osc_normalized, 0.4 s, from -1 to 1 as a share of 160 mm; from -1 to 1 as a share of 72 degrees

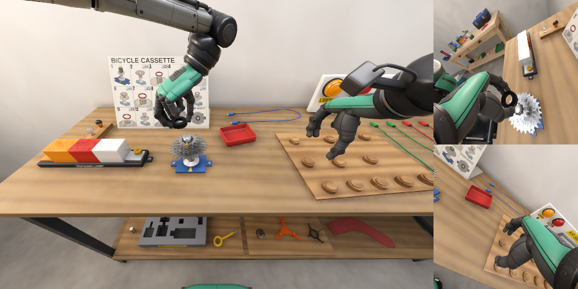R 411 -245 1053, 0 -1 -100, 100 0 0, 60, tips 15 9 124, 24 84 125, 6 85 125, -10 40 66, -22 39 59. L 493 104 1062, -1 2 -100, 42 -91 -2, 34, tips 15 -20 124, 24 -69 125, 7 -70 126, -10 -43 56, -22 -41 51. Base. Head 0 33. Camera 157 -1 1274, 74 0 -67, 0 -100 0

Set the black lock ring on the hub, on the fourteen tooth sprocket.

[0.000, 0.000, 0.000, 0.000, 0.000, 0.000, -0.26, 0.000, 0.000, 0.000, 0.000, 0.000, 0.000, 0.000, 0.000, 0.000, 0.000, 0.000, 0.000, 0.000, 0.000, 0.000, -0.011, -0.074, -0.128, 0.000, 0.000, 0.000, 0.60, 0.007, -0.004, 0.000, 0.000, 0.000, 0.000, 0.000, 0.000, 0.000, 0.000, 0.000, 0.000, 0.000, 0.000, 0.000, 0.000, 0.000, 0.000, 0.000, 0.000]
